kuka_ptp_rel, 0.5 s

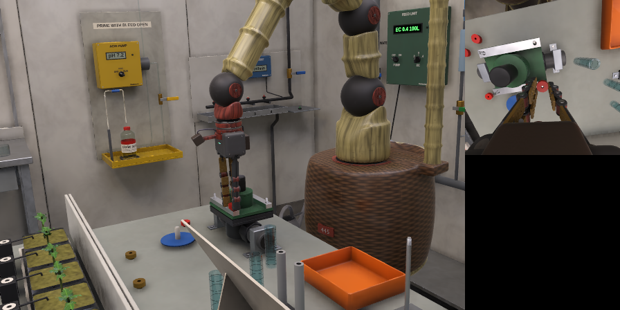R joints 4 5 35 104 0 37 -166, 504 -36 134, -1 0 -100, 32 95 -1, 25. Torso joints 269. Camera 1183 867 513, -59 -78 -23, -79 61 -5

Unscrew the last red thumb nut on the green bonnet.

GRIP(35.5)
